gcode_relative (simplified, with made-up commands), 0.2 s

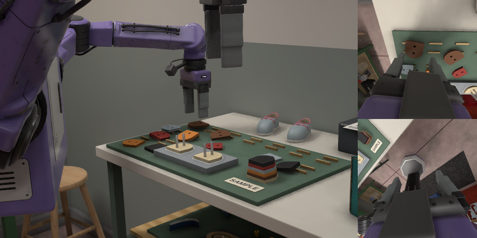R 393 -159 1178, 0 0 -100, 0 -100 0, 94. L 473 550 926, 0 -1 -100, 35 -94 1, 67. Camera 219 -910 1274, 13 96 -24, 99 -15 -4

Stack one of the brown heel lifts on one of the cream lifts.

T2 G91 G1 X2.8 Y7.7 Z-2.2 A0.0 B0.2 C-0.2 S67.4
